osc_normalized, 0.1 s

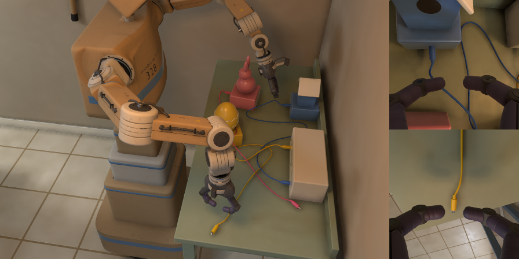R 412 -484 80, 2 2 -100, 93 -36 1, 22, tips 0 -20 130, 0 19 130. L 571 81 98, 41 -21 -89, -2 -97 23, 22, tips 0 19 130, 0 -19 130. Base. Camera 480 -1168 1056, -14 71 -68, 98 18 -2

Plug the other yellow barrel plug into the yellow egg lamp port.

[-0.002, -0.027, -0.048, -0.006, 0.007, -0.014, 0.65, 0.000, 0.000, 0.000, 0.000, 0.000, 0.000, 0.008, -0.004, 0.006, 0.004, -0.018, 0.018, 0.66, 0.000, 0.000, 0.000, 0.000, 0.000, 0.000, 0.000, 0.000, 0.000]
